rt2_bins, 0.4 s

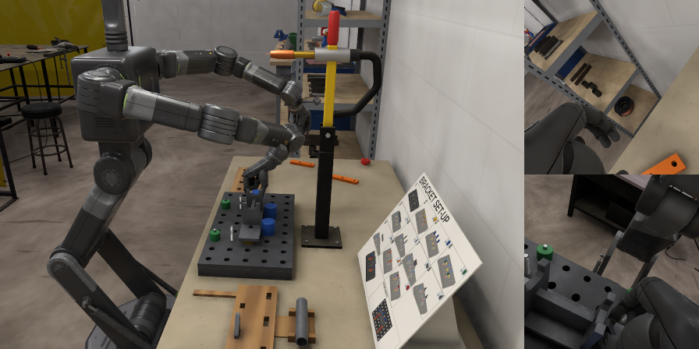R 412 -81 54, 0 -23 -97, -100 4 0, 0, tips 15 37 124, 16 58 125, 7 45 63, -10 43 56, -22 42 51. L 573 471 103, 0 2 -100, -38 -92 -2, 36, tips 15 -21 124, 24 -72 126, 6 -72 125, -10 -40 66, -21 -39 60. Base. Camera 519 -1345 670, -6 92 -39, 100 7 0

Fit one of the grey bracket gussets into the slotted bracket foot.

0 128 128 128 128 128 128 245 128 124 128 127 132 128 128 128 128 128 128 128 128 128 128 128 128 128 128 128 128 160 128 128 128 128 128 128 128 128 128 128 128 128 128 128 128 128 128 128
